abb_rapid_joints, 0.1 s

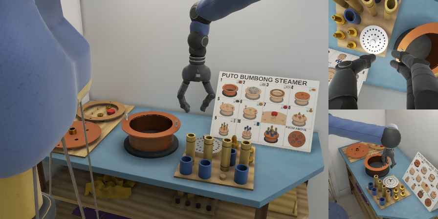R joints 96 67 -123 117 -65 -10 47, 574 -460 191, -1 0 -100, -1 100 0, 39, tips 0 -32 177, 15 30 178, -15 30 178. Torso joints 907. Base. Camera -616 -450 696, 91 9 -40, 10 -100 0
MoveAbsJ [96.3,67.0,-123.0,116.9,-65.0,-9.6,46.5], vmax, fine, tool0;
g_MoveTo 39.2;
Set_thumb [0.0,-31.5,176.6];
Set_index [15.2,30.2,178.3];
Set_middle [-15.2,30.2,178.3];
Set_torso [907.2];
Set_base [0.0,0.0,0.0];

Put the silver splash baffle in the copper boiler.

MoveAbsJ [94.3,68.6,-123.2,115.8,-63.3,-10.9,43.8], vmax, fine, tool0;
g_MoveTo 39.3;
Set_thumb [0.0,-31.8,176.7];
Set_index [15.2,30.4,178.4];
Set_middle [-15.2,30.4,178.4];
Set_base [0.2,0.0,0.0];
